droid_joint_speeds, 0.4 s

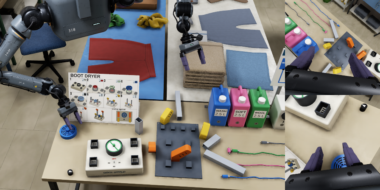R joints 17 56 -96 117 35 -47 -129, 293 -187 959, 58 16 -80, 25 -97 -1, 54. L joints 30 96 -33 126 -54 -20 -57, 471 451 1295, 61 5 -79, 9 -100 0, 94. Torso joints 677. Base. Camera 1569 -390 2383, -65 32 -69, 44 90 0

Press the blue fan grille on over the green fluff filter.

[-0.30, 0.08, -0.16, -0.08, 0.53, 0.24, -0.16, 0.42, 0.00, 0.00, 0.00, 0.00, 0.00, 0.00, 0.00, 0.00, 0.000, 0.000, 0.000, 0.000]
